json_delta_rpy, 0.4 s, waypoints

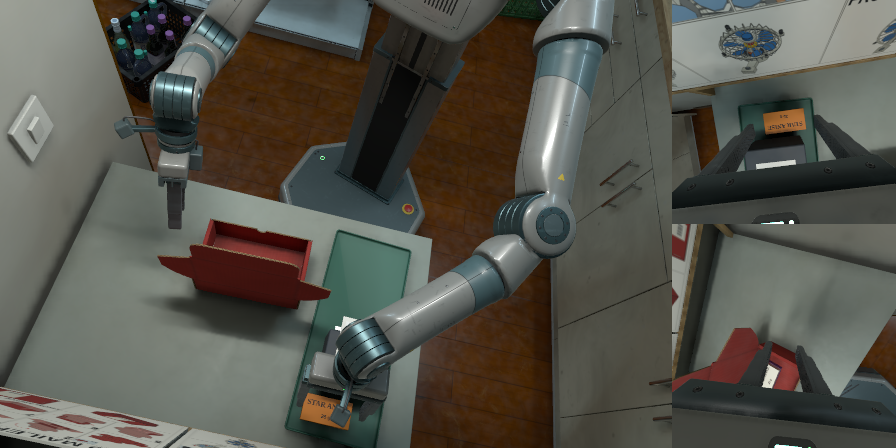R 679 -190 1012, 36 13 -92, -76 -53 -37, 44. L 812 266 946, 22 8 -97, 33 -94 0, 110. Base. Camera 960 189 1909, -44 -10 -89, -51 85 15

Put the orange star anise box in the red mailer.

{"right": {"position": {"x": 0.3, "y": 0.1, "z": -0.2}}, "left": {"position": {"x": 0.8, "y": 0.1, "z": -73.2}, "rotation": {"roll": 0.1, "pitch": -0.2, "yaw": 0.0}}, "base": {"forward": 0.1, "left": -0.2, "turn_left": 0.0}}
